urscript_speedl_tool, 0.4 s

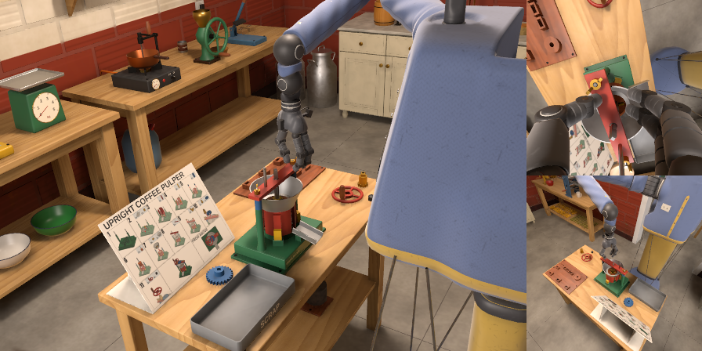R 46 778 1549, 0 100 0, 60 0 -80, 40, tips 0 -32 176, 15 30 178, -15 31 178. Base. Camera 1057, -3 47 88, 100 6 0

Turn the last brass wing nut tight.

speedl(in_tool([0.045, -0.054, 0.003, 0.00, 0.00, 0.00]), a=5)
rq_move(188)
set_thumb([0.000, 0.000, 0.000])
set_index([0.000, 0.000, 0.000])
set_middle([0.000, 0.000, 0.000])
set_base([0.000, 0.000, 0.000])
